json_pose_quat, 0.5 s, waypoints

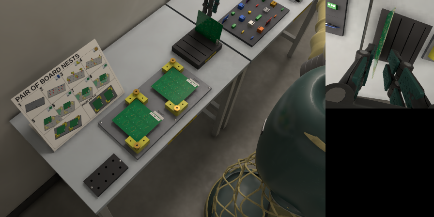R 585 -557 195, 2 7 -100, 34 94 7, 26. Base. Camera 323 640 1317, 20 -46 -86, -92 -39 0
{"arm": {"position": [0.585, -0.557, 0.195], "rotation": [0.006, 0.175, 0.984, 0.035], "gripper": 0.026}, "base": [0.000, 0.000, 0.000]}

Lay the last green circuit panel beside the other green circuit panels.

{"arm": {"position": [0.587, -0.555, 0.159], "rotation": [0.006, 0.175, 0.984, 0.036], "gripper": 0.000}}
